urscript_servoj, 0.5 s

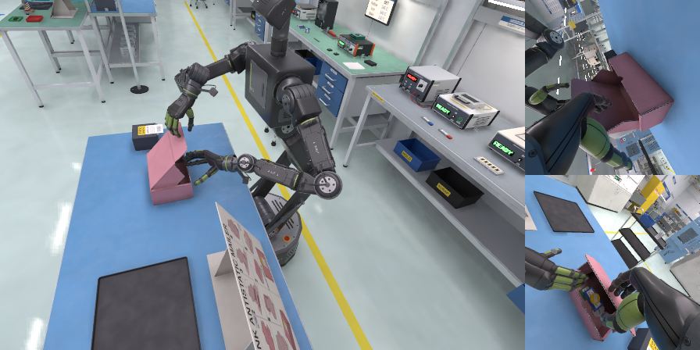R joints 65 15 -61 119 42 -102 57, 420 28 235, 1 0 -100, 91 41 1, 40, tips 15 19 124, 21 75 125, 4 74 125, -12 75 121, -28 77 109. L joints -3 58 -31 131 2 -18 -34, 431 167 139, 95 1 -31, -2 100 -1, 96, tips 16 13 123, 21 -106 124, 4 -106 125, -13 -107 122, -28 -104 102. Torso joints 450. Base. Camera 562 959 855, -36 -65 -67, -90 42 8
servoj([1.1418, 0.2689, -1.0655, 2.0759, 0.7280, -1.7842, 0.9885]) # right
rq_move(148) # right
set_thumb([0.015, 0.019, 0.124]) # right
set_index([0.021, 0.075, 0.125]) # right
set_middle([0.004, 0.074, 0.125]) # right
set_ring([-0.012, 0.075, 0.121]) # right
set_little([-0.028, 0.077, 0.109]) # right
servoj([-0.0461, 1.0168, -0.5450, 2.2905, 0.0375, -0.3165, -0.5989]) # left
rq_move(0) # left
set_thumb([0.016, 0.013, 0.123]) # left
set_index([0.021, -0.106, 0.124]) # left
set_middle([0.004, -0.106, 0.125]) # left
set_ring([-0.013, -0.107, 0.122]) # left
set_little([-0.028, -0.104, 0.102]) # left
set_torso([0.450])
set_base([0.000, 0.000, 0.0000])

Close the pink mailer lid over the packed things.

servoj([0.9751, 0.3624, -1.2979, 2.3157, 0.2935, -1.6802, 1.1540]) # right
rq_move(149) # right
set_thumb([0.014, 0.019, 0.125]) # right
set_index([0.020, 0.073, 0.125]) # right
set_middle([0.004, 0.073, 0.125]) # right
set_ring([-0.012, 0.074, 0.122]) # right
servoj([0.2520, 1.3269, -0.7443, 2.2640, 0.4635, -0.2658, -0.5747]) # left
set_thumb([0.016, 0.013, 0.122]) # left
set_index([0.021, -0.106, 0.125]) # left
set_ring([-0.013, -0.106, 0.122]) # left
set_little([-0.028, -0.103, 0.103]) # left
